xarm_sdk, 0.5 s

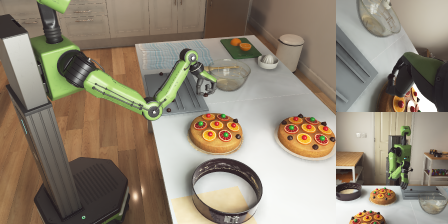R 579 -374 100, -20 -23 -95, 94 -34 -11, 9, tips 17 29 106, 18 61 108, 7 44 67, -10 42 60. Base. Camera -296 -1197 907, 49 63 -61, 79 -62 0
arm.set_servo_cartesian([579.3, -373.6, 99.6, -173.2, 16.3, 72.2])
arm.set_gripper_position(80)
arm.move_thumb(17.4, 28.6, 106.4)
arm.move_index(17.9, 61.4, 107.7)
arm.move_middle(6.8, 43.9, 66.7)
arm.move_ring(-9.7, 41.5, 59.6)
base.move(0.0, 0.0, 0.0)

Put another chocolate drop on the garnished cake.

arm.set_servo_cartesian([564.0, -456.5, 64.7, -174.1, 21.7, 65.1])
arm.set_gripper_position(61)
arm.move_thumb(16.9, 29.5, 105.6)
arm.move_index(18.0, 59.1, 106.6)
arm.move_middle(6.7, 43.9, 67.4)
arm.move_ring(-9.7, 41.5, 59.5)
